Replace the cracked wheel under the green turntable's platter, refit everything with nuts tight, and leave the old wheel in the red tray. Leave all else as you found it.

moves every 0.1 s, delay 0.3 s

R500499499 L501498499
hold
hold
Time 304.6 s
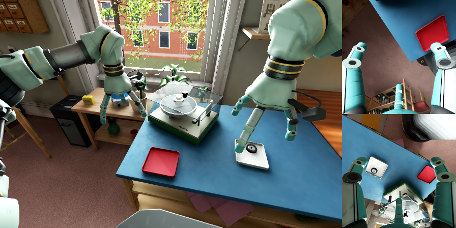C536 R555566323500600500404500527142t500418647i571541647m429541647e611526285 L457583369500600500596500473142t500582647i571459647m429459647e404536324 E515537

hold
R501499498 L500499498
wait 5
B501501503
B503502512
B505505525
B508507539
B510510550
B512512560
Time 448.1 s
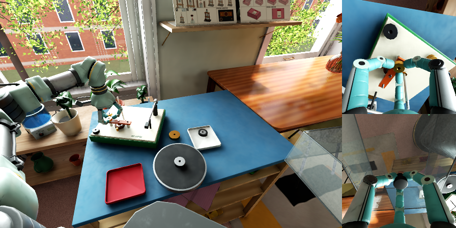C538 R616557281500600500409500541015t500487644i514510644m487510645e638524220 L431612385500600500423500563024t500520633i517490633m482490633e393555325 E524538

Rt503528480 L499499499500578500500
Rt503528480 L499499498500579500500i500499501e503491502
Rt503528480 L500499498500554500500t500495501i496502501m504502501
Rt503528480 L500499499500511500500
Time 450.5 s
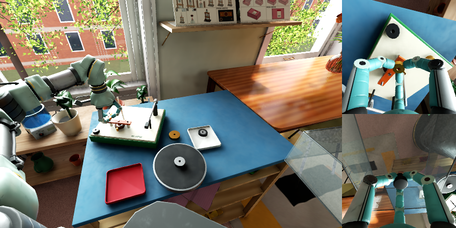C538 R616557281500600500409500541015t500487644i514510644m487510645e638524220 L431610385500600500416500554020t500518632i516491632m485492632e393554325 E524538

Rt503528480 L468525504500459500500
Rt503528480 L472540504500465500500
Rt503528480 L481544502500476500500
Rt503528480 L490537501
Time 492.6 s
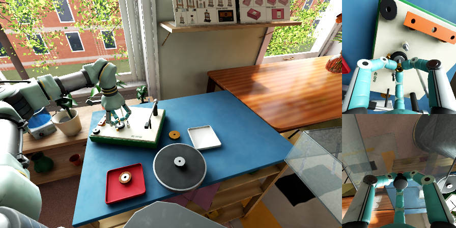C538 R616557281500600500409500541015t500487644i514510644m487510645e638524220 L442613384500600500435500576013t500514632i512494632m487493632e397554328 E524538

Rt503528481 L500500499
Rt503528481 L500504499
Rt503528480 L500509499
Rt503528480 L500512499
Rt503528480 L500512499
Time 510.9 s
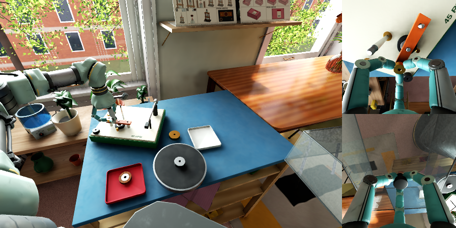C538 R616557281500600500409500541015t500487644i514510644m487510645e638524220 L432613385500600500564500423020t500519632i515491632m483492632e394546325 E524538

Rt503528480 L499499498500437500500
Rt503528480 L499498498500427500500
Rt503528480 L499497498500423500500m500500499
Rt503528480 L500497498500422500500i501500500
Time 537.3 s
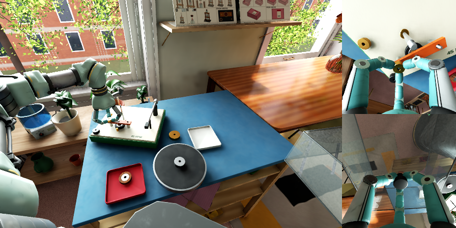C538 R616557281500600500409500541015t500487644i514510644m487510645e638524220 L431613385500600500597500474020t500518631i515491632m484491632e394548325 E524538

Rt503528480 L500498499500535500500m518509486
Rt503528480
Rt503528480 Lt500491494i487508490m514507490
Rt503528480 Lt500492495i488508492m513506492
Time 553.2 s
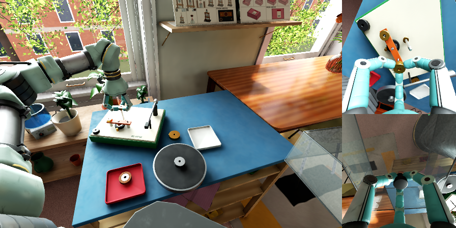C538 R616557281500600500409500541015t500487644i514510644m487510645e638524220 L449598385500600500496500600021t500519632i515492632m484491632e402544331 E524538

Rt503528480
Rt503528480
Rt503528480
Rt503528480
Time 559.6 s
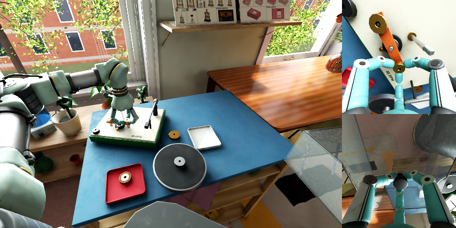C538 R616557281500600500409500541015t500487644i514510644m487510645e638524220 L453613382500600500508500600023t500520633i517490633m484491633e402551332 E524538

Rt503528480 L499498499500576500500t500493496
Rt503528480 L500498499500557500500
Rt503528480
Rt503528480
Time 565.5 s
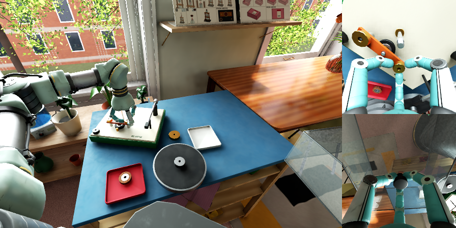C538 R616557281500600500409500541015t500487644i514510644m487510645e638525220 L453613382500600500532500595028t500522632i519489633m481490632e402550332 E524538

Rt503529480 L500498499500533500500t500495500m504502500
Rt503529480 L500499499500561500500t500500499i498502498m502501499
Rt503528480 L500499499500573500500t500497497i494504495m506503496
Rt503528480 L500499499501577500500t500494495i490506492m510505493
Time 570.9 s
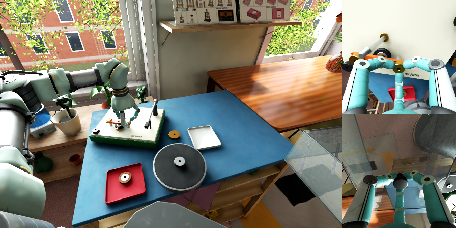C538 R616557281500600500409500541015t500487644i514510644m487510645e638524220 L453613382500600499588500547020t500518632i515491632m484492632e403548332 E524538

Rt503529480 L499499499500431499500t500502500
Rt503529480 L500499499500425500500m498499500e502506502
Rt503529480 L500499499500423500500i501499500m499499500
Rt503528480 L500498499500422500500
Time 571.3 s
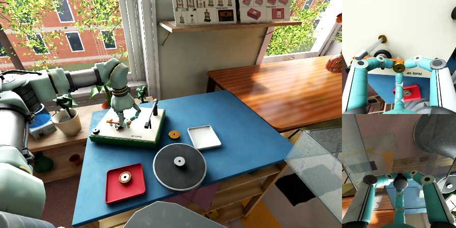C538 R616557281500600500409500541015t500487644i514510644m487510645e638524220 L452613382500600500585500552026t500521632i518490632m482491632e402548332 E524538

Rt503528480 L500499499500421500500m500499500
Rt503529480 L500499499500445500500t500495500i496502500m504502500
Rt503529480 L499499499500489500500
Rt503529480 L499499499500533500500m504502500
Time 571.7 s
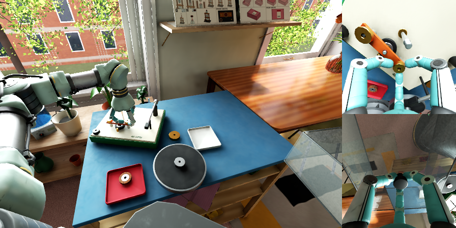C538 R616558281500600500409500541015t500487644i514510644m487510645e638525220 L453614382500600500523500597029t500522632i519489632m481490632e402551332 E524538

Rt503528480 L499498499500561500500t500501500i500501500m501500500
Rt503528480 L500499499500573500500t500498498i497503497m505502497
Rt503529480 L500499499500577500500t500495497i493505495m509505494
Rt503529480 L500499499500579500500t500493495i490506493m511506492
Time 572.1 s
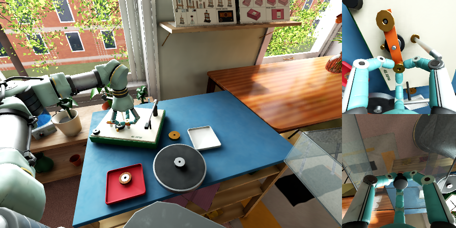C538 R616558281500600500409500541015t500487644i514510644m487510645e638525220 L453614382500600500491500600023t500519632i516490633m483490633e402552332 E524538

Rt503529480 L499498499500580500500t500493496m510506493
Rt503528480 L500498499500568500500t500494497
Rt503528480 L500498499500545499500e503493501
Rt503529480 L500498499500524499500m510505494
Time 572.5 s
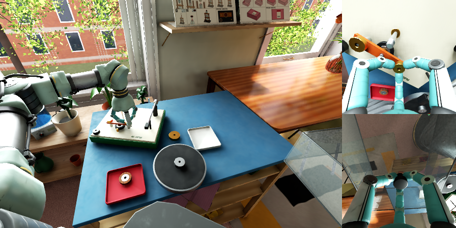C538 R616558281500600500409500541015t500487644i514510644m487510645e638525220 L453614382500600500563500578021t500518631i516491631m484491632e402550332 E524538

Rt503529480
Rt503529480 Lt500495497i493505495m508505495
Rt503528480 Lt500497498i494504497m506504496
Rt503528480
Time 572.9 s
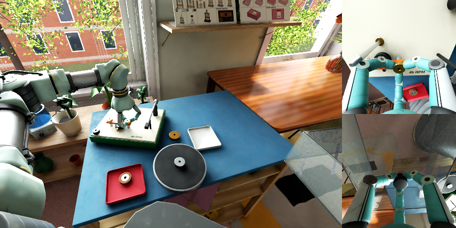C538 R616557281500600500409500541015t500487644i514510644m487510645e638524220 L453613382500600500596500529020t500518631i515491631m484491632e403547332 E524538

Rt503529480 L500498499500499500500t500498499i497502498m503502498
Rt503529480 L500498499500498500500t500499500i499500500m501500500
Rt503529480 L500498499500486500500t500501500i501499500m499499500
Rt503528480 L500498499500464500500t500503500i502499500m498499500
Rt503528480 L499499499500444500500i502499499
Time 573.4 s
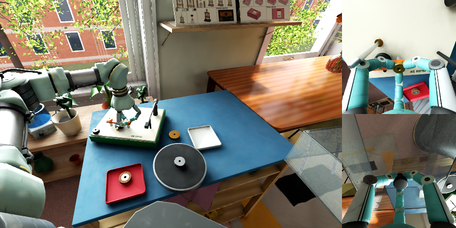C538 R616557281500600500409500541015t500487644i514510644m487510645e638524220 L453613382500600500596500528021t500518632i516491632m484491632e403547332 E524538

Rt503529480 L499499499500430500500
Rt503529480 L499499499500425500500i501500500
Rt503529480 L499498499500422500500t500501500i501500501m499499500
Rt503529480 L499499499500422500500
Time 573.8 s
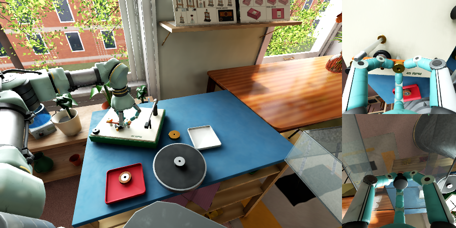C538 R616557281500600500409500541015t500487644i514510644m487510645e638524220 L453613382500600500580500560026t500521632i518489632m482490632e402548332 E524538

Rt503529480 L499499498500421500500
Rt503529480 L500499499500446500500t500495501i496502500m504502500
Rt503529480 L500498499500489500500
Rt503529480 L500499499500532500500i496503500m504502500
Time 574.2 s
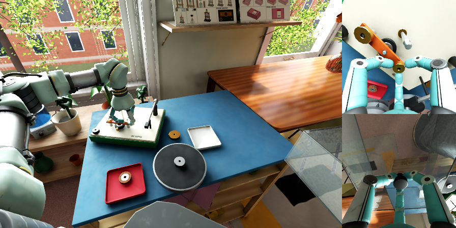C538 R616557281500600500409500541015t500487644i514510644m487510645e638524220 L453613382500600500523500597028t500522632i519489632m481489632e402550332 E524538

Rt503529480 L500499499500561500500t500500499i499501499m501501499
Rt503529480 L500499499500573500500t500497497i495504496m505503496
Rt503529480 L500499499500578500500t500494495i491506493m509506493
Rt503529480 L500498499500579500500t500493495i490506493m510506493
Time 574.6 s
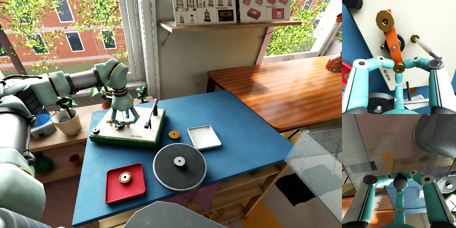C538 R616557281500600500409500541015t500487644i514510644m487510645e638524220 L453613382500600500491500600022t500518633i517490633m483490633e402551332 E524538

Rt503529480 L500498499501580500500t500493496m509505494e503489501
Rt503529480 L500497499501567500500t500497498i495503497m505503497
Rt503529480 Lt500501500i500500501m500500501
Rt503529480 L500498499500509500500t500502500i502499500m499499500
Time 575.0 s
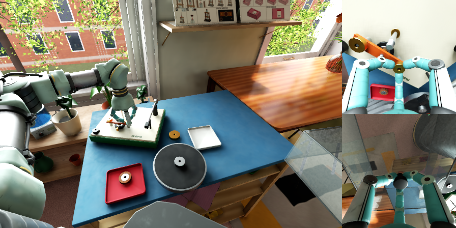C538 R616557281500600500409500541015t500487644i514510644m487510645e638524220 L453613382500600500571500571020t500518631i515491631m484491631e403549332 E524538

Rt503529480 L500498499500474500500t500503500i503499500m498499500
Rt503529480 L499499499500447500500
Rt503529480 L499499499500431500500
Rt503529480 L499499499500425500500m499500499
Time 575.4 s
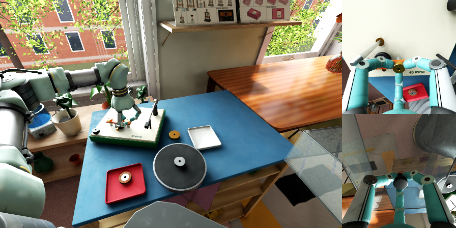C538 R616557281500600500409500541015t500487644i514510644m487510645e638524220 L453613382500600500594500535024t500520632i517489632m483490632e403547332 E524538

Rt503529480 L499499499500423500500
Rt503529480 L499499499500422500500m499499500
Rt503529480 L499498498500421500500t500501501
Rt503529480 L499498499500446500500t500495501i496502500m503502501
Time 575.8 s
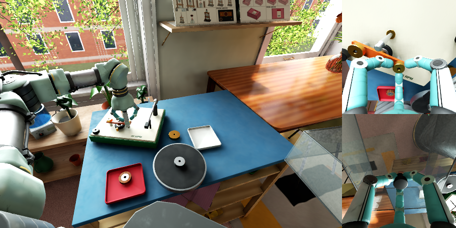C538 R616557281500600500409500541015t500487644i514510644m487510645e638524220 L453613382500600500559500581027t500521632i519489632m482490632e402549332 E524538

Rt503529480 L500498499500489500500
Rt503529480 L500499499500532500500i496502500m504502500
Rt503529480 L500499499500561500500t500500499i500501500m501500500
Rt503529480 L500499498500573500500t500497497i496503497m504502497
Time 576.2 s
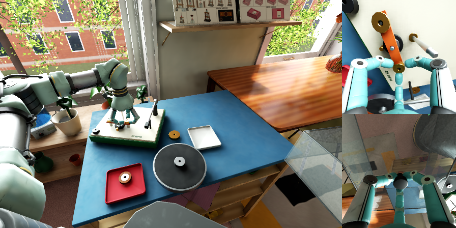C538 R616557281500600500409500541015t500487644i514510644m487510645e638524220 L453613382500600500485500599026t500521633i518489632m482489632e402551332 E524538

Rt503529480 L500499498500578500500t500494496i492505494m508505494
Rt503529480 L500499499500579500500t500492496i489506493m510506493
Rt503529480 L500498499500580500500t500493496i490505494
Rt503529480 L500498498500567500500t500497498i495503497m505503497
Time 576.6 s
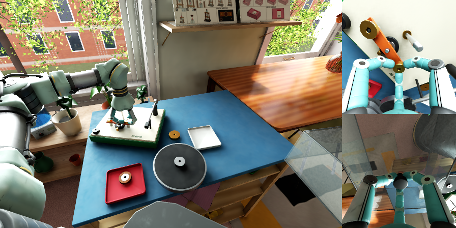C538 R616557281500600500409500541015t500487644i514510644m487510645e638524220 L453613382500600500527500596022t500519632i516491632m483490632e402550332 E524538

Rt503529480 Lt500501500i500501500m500500501
Rt503529480 L499498498500509499500t500502500i502499500m499499500
Rt503529480 L499498499500474499500t500503500i502498500m497498500e502498501
Rt503529480 L499499499500447500500
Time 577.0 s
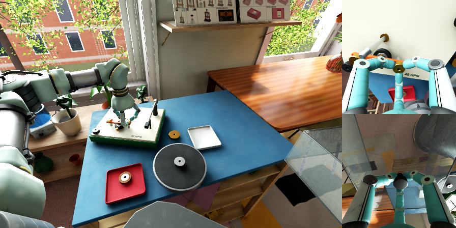C538 R616557281500600500409500541015t500487644i514510644m487510645e638524220 L453613382500600500588500547020t500518632i516491632m484491632e403548332 E524538

Rt503529480 L499499499500431500500i501499500
Rt503529480 L500499499500425500500
Rt503529480 L500499499500422500500t500501500
Rt503529480 L500498499500422500500
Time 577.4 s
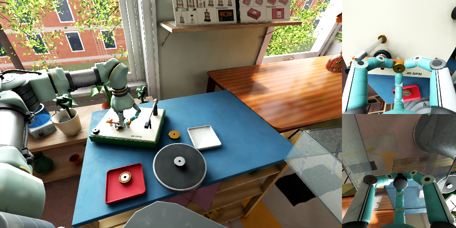C538 R616557281500600500409500541015t500487644i514510644m487510645e638524220 L453613382500600500585500553026t500521632i518490632m482489632e402547332 E524538

Rt503529480 L499499499500421500500
Rt503529480 L499498499500446500500t500495501i496502501m504502501
Rt503529480 L499499499500490500500
Rt503529480 L500498499500533500500t500495500i496502500m504502500
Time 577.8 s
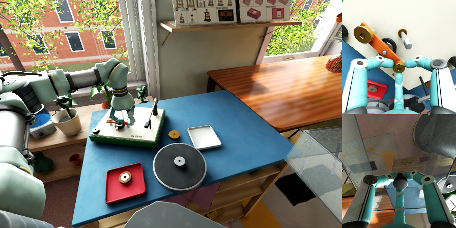C538 R616557281500600500409500541015t500487644i514510644m487510645e638524220 L453613382500600500523500597028t500522632i519489632m481489632e402549332 E524538

Rt503529480 L500499499500561500500t500500499i499501499m501501499
Rt503529480 L500499498500573500500t500497497i495503496m505503496
Rt503529480 L500499499501577500500t500494495i491506493m509505493
Rt503529480 L500498499501579500500t500492495i489507492m511506493
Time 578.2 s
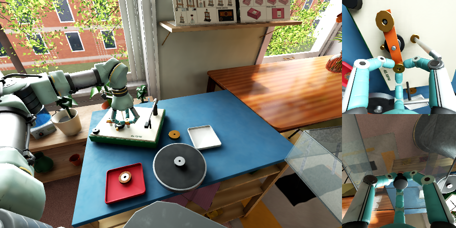C538 R616557281500600500409500541015t500487644i514510644m487510645e638524220 L453613382500600500499500600022t500519633i516490633m483490633e402550332 E524538

Rt503529480 L500498499501579500500i490506493
Rt503529480 L499498499500567500500
Rt503529480 L499497499500545500500
Rt503529480 L499498499500524500500
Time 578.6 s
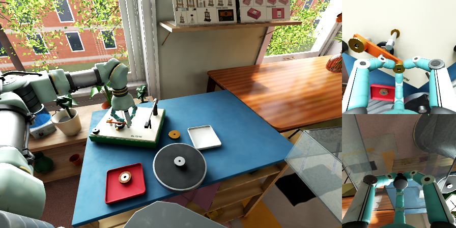C538 R616557281500600500409500541015t500487644i514510644m487510645e638524220 L453613382500600500571500571020t500518632i515491632m484491632e402548332 E524538

Rt503529480 Lt500493496
Rt503529480
Rt503529480
Rt503529480
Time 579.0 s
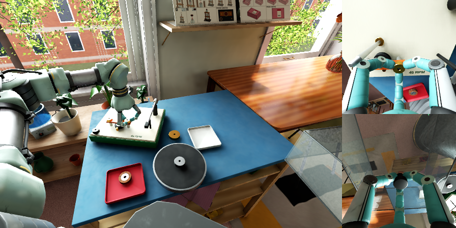C538 R616557281500600500409500541015t500487644i514510644m487510645e638524220 L453613382500600500596500529020t500518632i515491632m484491632e403547332 E524538

Rt503529480 Lt500496498i495503497m505503497
Rt503529480 L499498499500498500500t500500499i499500500m501500500
Rt503529480 L499498499500486500500t500502500i501499500m499499500
Rt503529480 L500498499500464500500t500503500i502499500m498499500
Rt503529480 L500498499500444500500i502499500m498499500
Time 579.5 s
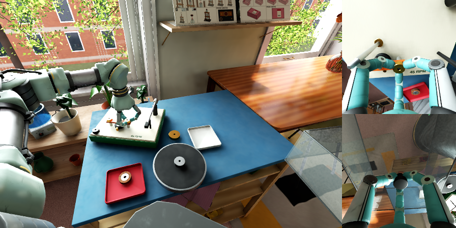C538 R616557281500600500409500541015t500487644i514510644m487510645e638524220 L453613382500600500596500528021t500519632i516491632m484491632e403547332 E524538

Rt503529480 L500499499500430500500
Rt503529480 L499499499500424500500
Rt503529480 L499499499500422500500e501505501
Rt503529480 L499499498500422500500i501499500
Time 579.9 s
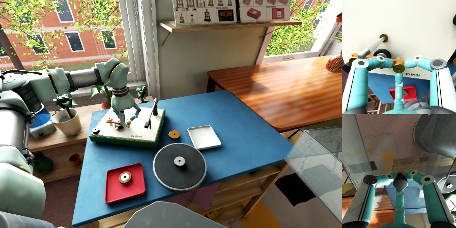C538 R616557281500600500409500541015t500487644i514510644m487510645e638524220 L453613382500600500580500560026t500522632i518490633m482490632e403548332 E524538

Rt503529480 L500498499500422500500m499499500
Rt503529480 L500499499500446500500t500495501i495503500m504502500
Rt503529480 L500499499500489500500i496503500
Rt503529480 L500499499500532500500t500495500i495503500m504502500
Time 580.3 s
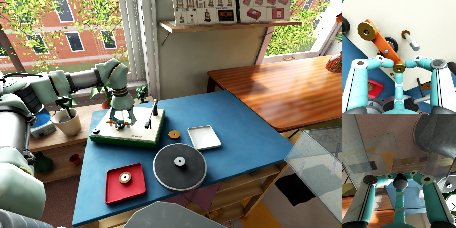C538 R616557281500600500409500541015t500487644i514510644m487510645e638524220 L452613382500600500512500599027t500522632i519489633m481490633e402550332 E524538

Rt503529480 L499499499500561500500t500498498i496502497m504502497
Rt503529480 L499499499500573500500t500493494i489507491m511506492
Rt503529480 L499499499500578500500t500488491i483510485m517510486
Rt503529480 L500498499501579500500t500487491i482511485m519510486
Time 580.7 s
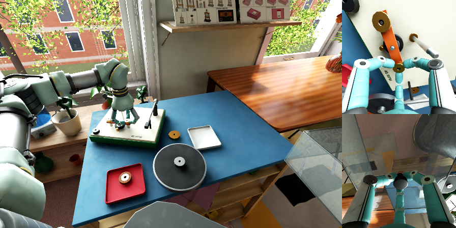C538 R616557281500600500409500541015t500487644i514510644m487510645e638524220 L453613382500600500499500600022t500518633i516491634m483491633e402551332 E524538

Rt503529480 L499498499501580500500
Rt503529480 L499498499500567499500t500493496i490506494m510505494
Rt503529480 L499498499500544500500t500500499i499500500m500501500
Rt503529480 L499498499500509500500t500502500i501499500m498499500
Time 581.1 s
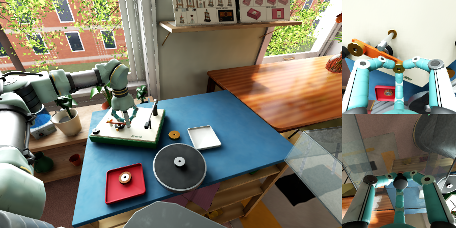C538 R616557281500600500409500541015t500487644i514510644m487510645e638524220 L453613382500600500571500571020t500518632i515491632m484491632e403549332 E524538

Rt503529480 L500498499500474500500t500503500i502498500m498498500
Rt503529480 L500498499500447500500i502499500m498498500
Rt503529480 L499499499500431500500
Rt503529480 L499499499500424500500m499500500e501506501
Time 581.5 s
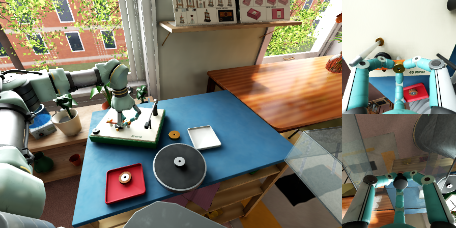C538 R616557281500600500409500541015t500487644i514510644m487510645e638524220 L453613382500600500594500535024t500520632i516490633m482491632e403548332 E524538

Rt503529480 L499499499500422500500
Rt503529480 L500498499500422500500t500501500i501499500
Rt503529480 L500499499500422500500m500499500
Rt503529480 L500499499500446500500t500495501i496503500m505502500
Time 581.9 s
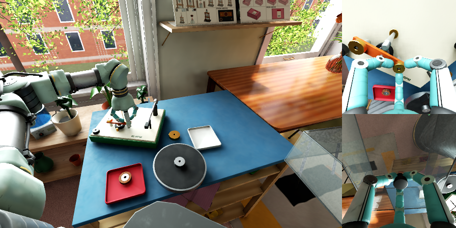C538 R616557281500600500409500541015t500487644i514510644m487510645e638524220 L453613382500600500542500591027t500521632i518489633m481490632e402550332 E524538

Rt503529480 L499499499500489500500t500495501i496503500
Rt503529480 L499498499500532500500i496503500
Rt503529480 L499498499501561500500t500499498i496502497m503502497
Rt503529480 L500499499501573500500t500493495i489507492m511506492
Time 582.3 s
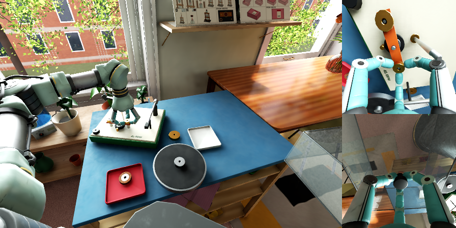C538 R616557281500600500409500541015t500487644i514510644m487510645e638525220 L453613382500600500481500598024t500519633i517490633m483490633e402552332 E524538

Rt503529480 L500499499500578500500t500488491i483511486m517510486
Rt503529480 L500498499500579500500t500487491i482511485m518510486
Rt503529480 L500498499500580500500
Rt503529480 L500497499500567500500
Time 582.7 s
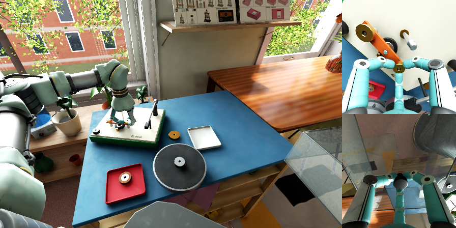C538 R616557281500600500409500541015t500487644i514510644m487510645e638525220 L453614382500600500546500589020t500518632i515491632m484491632e402550332 E524538

Rt503529480 L500497499500545499500
Rt503529480
Rt503529480
Rt503529480 L500497499500503500500
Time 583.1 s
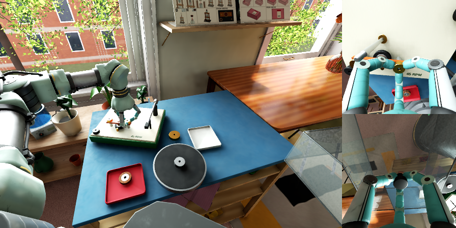C538 R616557281500600500409500541015t500487644i514510644m487510645e638525220 L453614382500600500591500541020t500517632i515491632m484491632e403549332 E524538

Rt503529480
Rt503529480
Rt503529480
Rt503529480 Lt500493496i491506494m510505494
